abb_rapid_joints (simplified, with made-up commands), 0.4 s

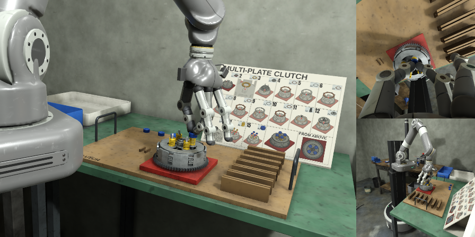R joints -42 26 -46 118 11 54 61, 519 22 131, 0 0 -100, -8 -100 0, 0, tips 0 -13 176, 30 94 176, 0 10 178, -30 95 176. Torso joints 782. Camera -69 -545 360, 66 71 -25, 74 -66 7
MoveAbsJ [-42.1,25.7,-45.9,118.3,11.3,53.7,61.3], v10, fine, tool0;
g_MoveTo 0.0;
Set_thumb [0.0,-12.9,175.9];
Set_index [30.3,94.2,176.3];
Set_middle [0.0,9.5,178.5];
Set_ring [-30.3,95.0,176.2];
Set_torso [781.7];

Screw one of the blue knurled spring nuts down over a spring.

MoveAbsJ [-52.5,32.3,-59.6,118.5,21.3,58.5,103.8], v150, fine, tool0;
g_MoveTo 0.3;
Set_thumb [0.0,-3.6,172.2];
Set_index [30.3,94.1,176.4];
Set_middle [0.0,-6.0,171.6];
Set_ring [-30.3,94.9,176.3];
